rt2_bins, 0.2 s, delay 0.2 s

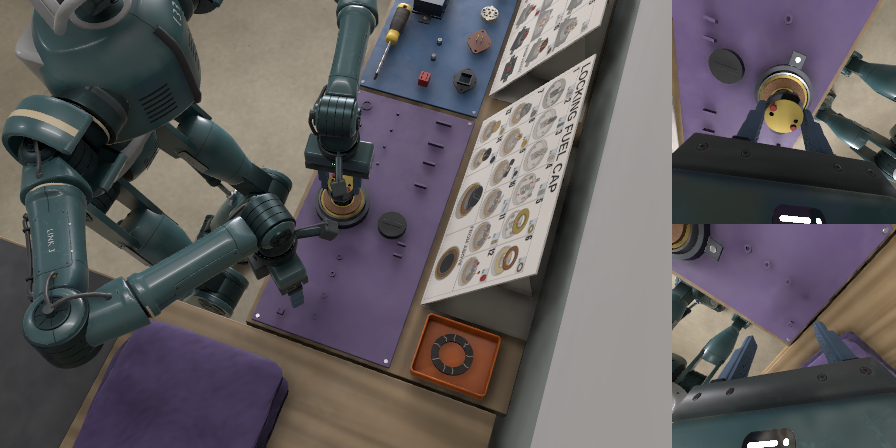R 419 -238 104, 1 1 -100, 77 -64 0, 81. L 438 -23 80, 0 1 -100, -99 -13 0, 48. Base. Camera 696 -619 1182, -19 42 -89, 93 36 -3

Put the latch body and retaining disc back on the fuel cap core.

0 128 128 128 128 128 128 68 128 129 126 128 128 128 168 128 128 128
